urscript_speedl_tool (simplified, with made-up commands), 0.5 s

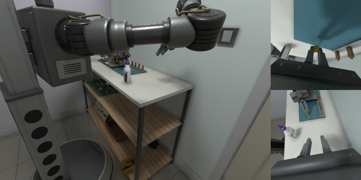R 160 126 809, -35 76 56, 81 -6 59, 31. L -44 272 1013, 47 78 -41, 68 -4 73, 14. Camera 1146, 2 43 90, 100 -4 0

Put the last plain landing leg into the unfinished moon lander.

right: speedl(in_tool([0.000, 0.000, 0.000, 0.00, 0.00, 0.00]), a=5)
right: rq_move(182)
left: speedl(in_tool([-0.015, 0.048, -0.250, 0.15, 0.22, 1.62]), a=5)
left: rq_move(235)
